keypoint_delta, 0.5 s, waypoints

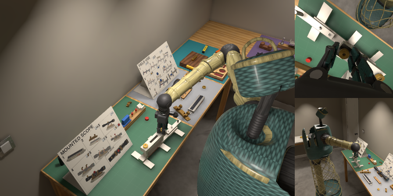R 102 1211 1077, -1 100 0, -32 0 -95, 37. Base. Camera 1347, 1 66 75, 100 -1 0

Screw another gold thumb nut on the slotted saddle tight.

R500500499443499490556500512 B500500500
